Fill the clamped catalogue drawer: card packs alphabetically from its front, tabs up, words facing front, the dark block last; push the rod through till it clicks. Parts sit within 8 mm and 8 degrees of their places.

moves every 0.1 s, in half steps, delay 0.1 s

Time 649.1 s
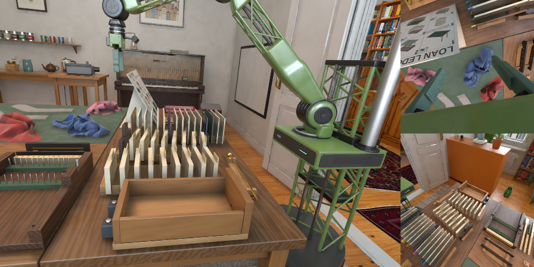C518 R409519509500600500518500402104e520425506

hold
B500498504
B500492514
B500485529
B500477543
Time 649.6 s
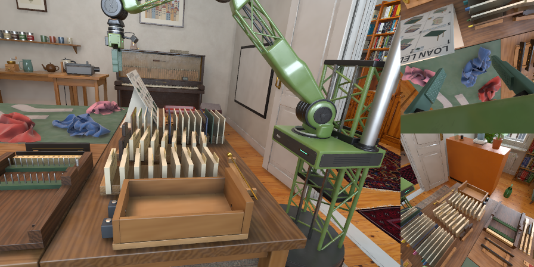C518 R409519504500600500521500402104e520425505

B499471554
B497466563
B495462570
B493460574
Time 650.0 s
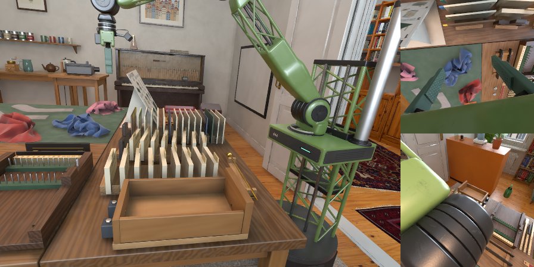C518 R412519470500600500539500408104e521425493

B491460574
B489463572
B488467567
B488471559
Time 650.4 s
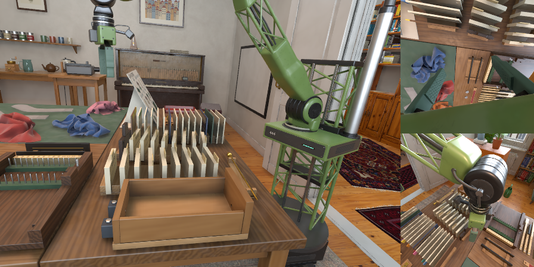C518 R426519436500600500558500419104e527425482

B489477548
B491483536
B494490522
hold
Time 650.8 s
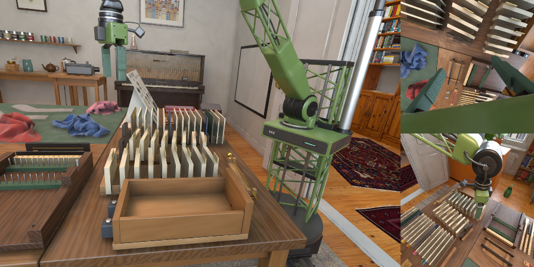C518 R438519420500600500567500426104e533425477

hold
hold
hold
hold
hold
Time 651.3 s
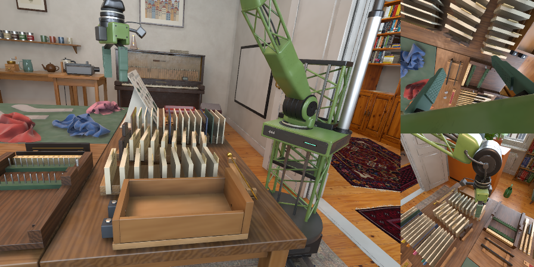C518 R438519420500600500567500426104e533425477

R507504493500494500460
R515512486500488500460
R527520472500478500460
R538528463500470500460
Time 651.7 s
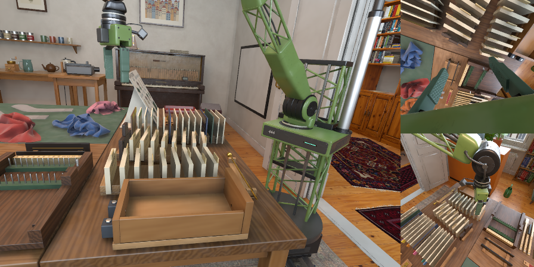C518 R441522417500600500574500432078e535425475

R544532457500466500460
R544534457500464500460
R545536454500464500466
R546534456500464500500
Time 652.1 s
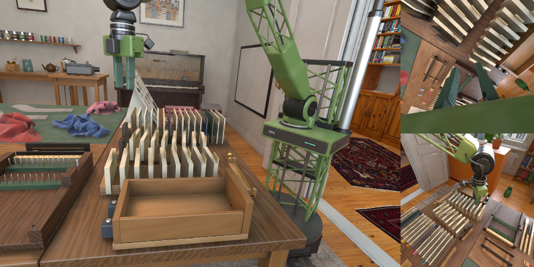C518 R449528409500600500587500451028e538425471

R546534456500464500500
R544534457500464500500
R545534454500462500500
R546534456500462500500
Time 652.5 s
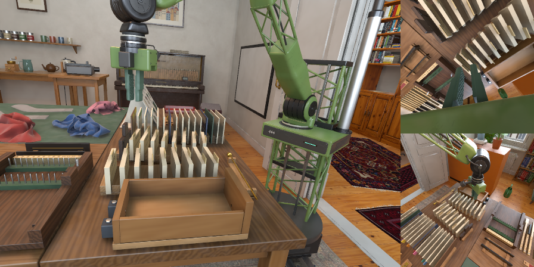C518 R459536399500600500597500477016e542425465

R546534456500464500500
R544534457499464498500
R543532455499466498500
R540530459500468500500
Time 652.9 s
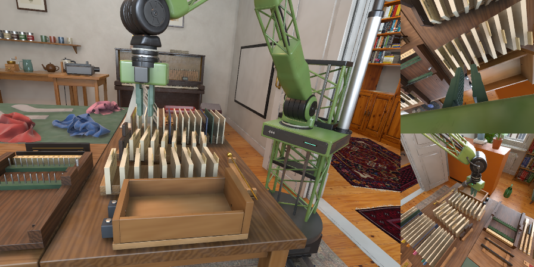C518 R470544388500600500600500507016e546427457

R531522470500474500500
R519514481500484500500
R509508492500492500500
hold
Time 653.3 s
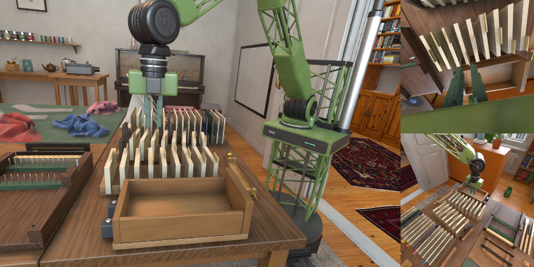C518 R474547384500600500598500521016e547428453

hold
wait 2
R499512498
R500528496
R499552491500498500500
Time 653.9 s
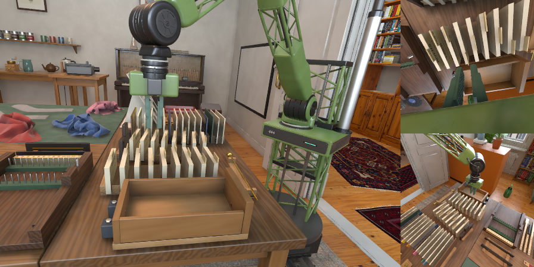C518 R474548383500600500598500521016e547429453

R500566488
R500568488500498500500
R499558491
R500546496
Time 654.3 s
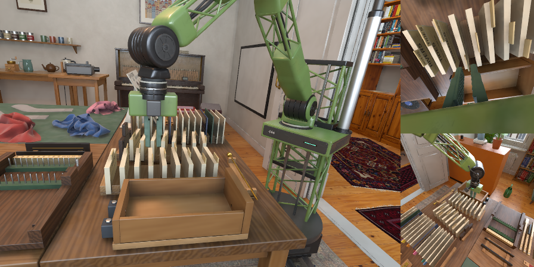C518 R474563381500600500597500523016e543436447

R499534498
R500526500
R500520500
R501512502
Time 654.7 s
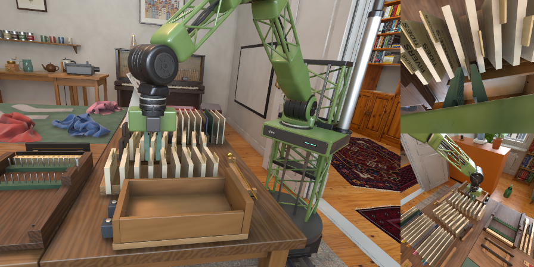C518 R474570380500600500597500523016e541439445

hold
R500500500
R500500500500498500484
R500500500
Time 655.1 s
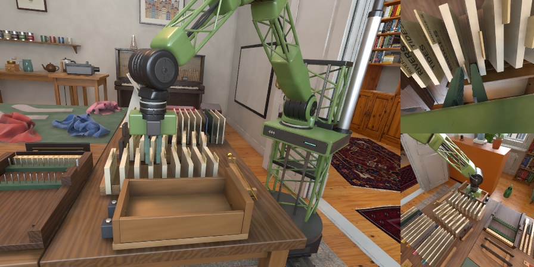C518 R474571381500600500597500523015e541439445

hold
hold
hold
hold
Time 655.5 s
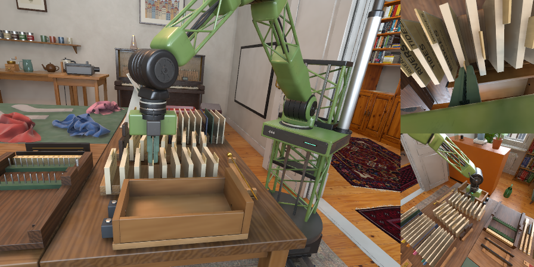C518 R474571381500600500597500524002e541439445

R500496500
R500482500
R500462500
R500430500
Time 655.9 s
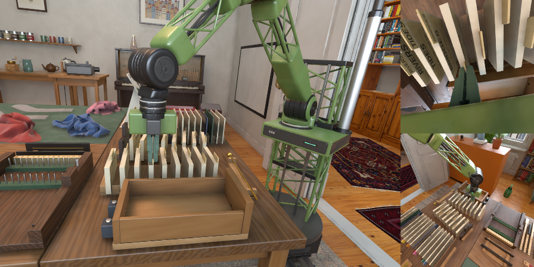C518 R474569381500600500597500524002e542437447

R505406497
R524400485500502500500
R545412470
R568446454
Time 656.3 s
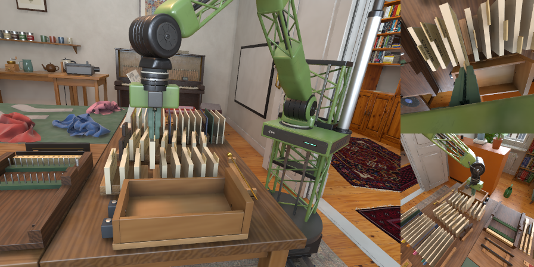C518 R476552379500600500597500523002e548431450

R588476444500502500500
R595494437500504500500
R596494439
R595496437500502500500
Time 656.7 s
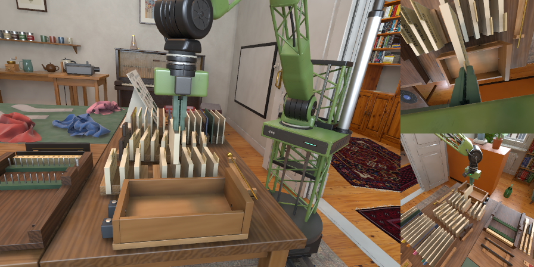C518 R496544366499600500598501521002e562425444

R595496437500504500500
R593494438
R589496443499502498500
R567496456
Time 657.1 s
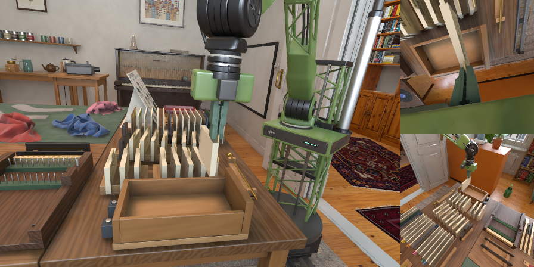C518 R514543354499600500598501519002e571424439

R543498471
R520498487
hold
hold
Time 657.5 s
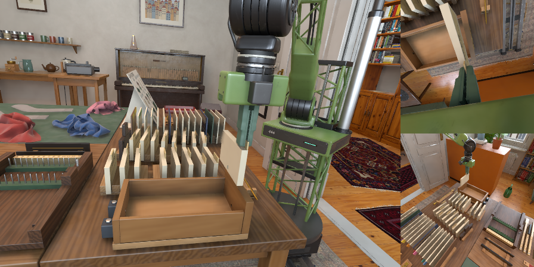C518 R525543348500600500598500519002e577424435

hold
hold
R499514498
R501530497502502499500
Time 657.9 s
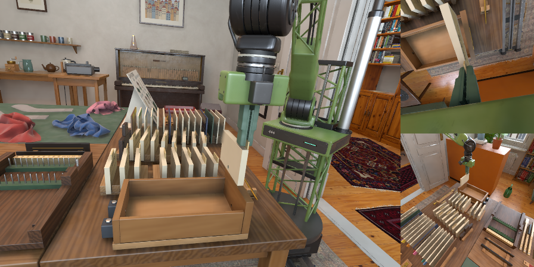C518 R525544348500600499598500519002e576425435

R501548497
R502560499
R500566500
R500564500
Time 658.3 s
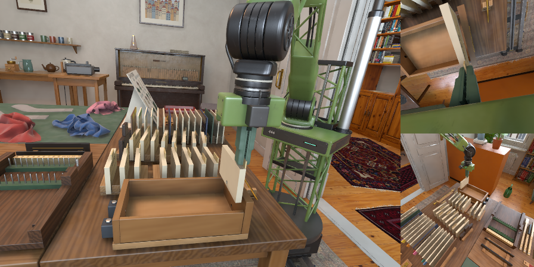C518 R525554347501600500598499518002e575428432

R503556501
R506546501
R508534502
R508524502
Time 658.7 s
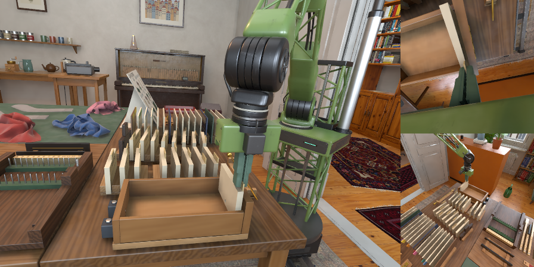C518 R526566347500600500598500518002e572434427

R506512501
R503504501500500500510
hold
R500502500500500500500
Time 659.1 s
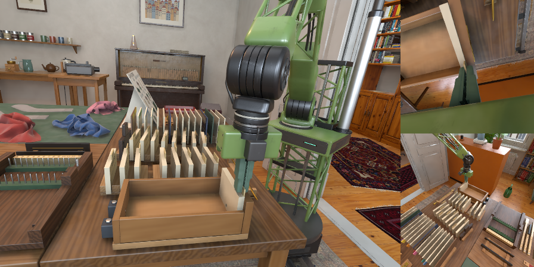C518 R527568348500600500598500518006e572434427

hold
hold
hold
R500484500
R494468506
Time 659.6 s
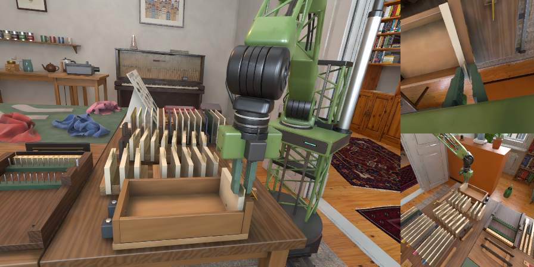C518 R527568348500600500598500518016e573433427

R469468530
R441484557500498500500
R424496575
R420500580500496500500
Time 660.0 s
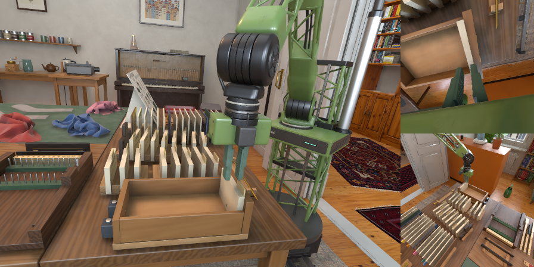C518 R518563356500600500598500519016e567430435

R417506579
R417508579500498500500
R420506580500498500500
R418506581501496502500
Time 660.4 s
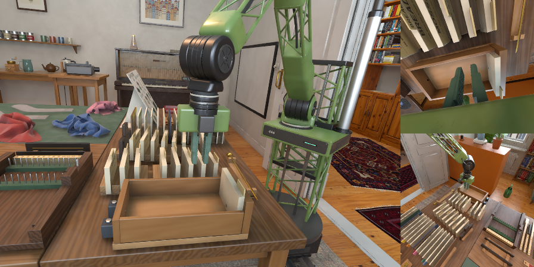C518 R500564373500600500598500520016e557428444

R419506578
R426506574500498500500
R443504556500498500500
R464504536
